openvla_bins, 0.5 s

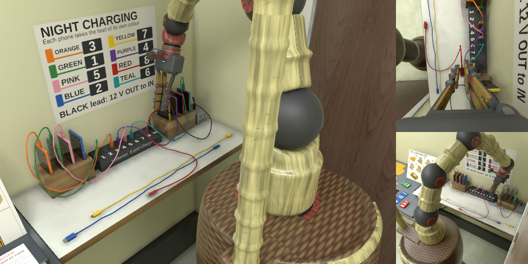R -125 -95 1180, -20 93 30, -72 -35 60, 12. Base. Camera 695, 0 -86 -51

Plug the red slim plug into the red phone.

107 104 177 101 115 150 19 128 128 128
